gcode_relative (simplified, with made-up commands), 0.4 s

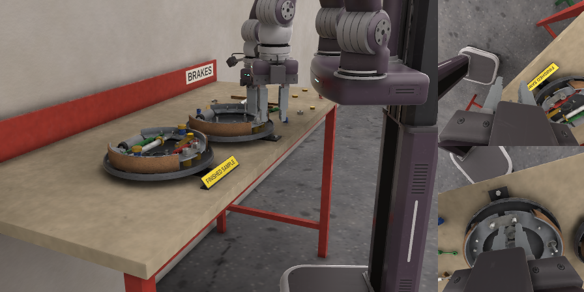R 328 47 944, 1 0 -100, 45 89 0, 18. L 292 385 1013, 1 0 -100, 99 13 1, 32. Base. Camera 345 1343 1269, 7 -94 -32, -100 -6 -2

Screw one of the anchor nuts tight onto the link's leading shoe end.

T1 G91 G1 X-3.1 Y9.8 Z-7.9 A0.2 B0.0 C2.3 S0.0
T2 G91 G1 X0.1 Y-0.3 Z0.1
